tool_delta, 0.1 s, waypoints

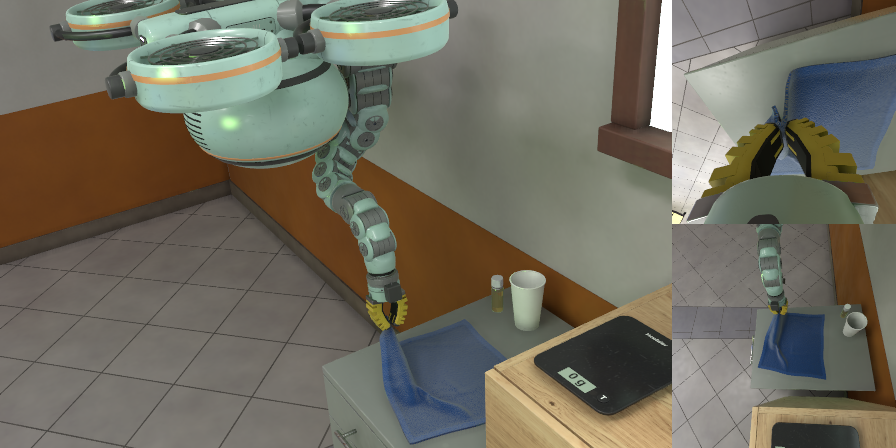R 17 963 1362, 6 99 -14, 92 0 39, 4. Camera 1067, -5 46 89, 99 11 0

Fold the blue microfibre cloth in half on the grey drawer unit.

R498590479499501500502
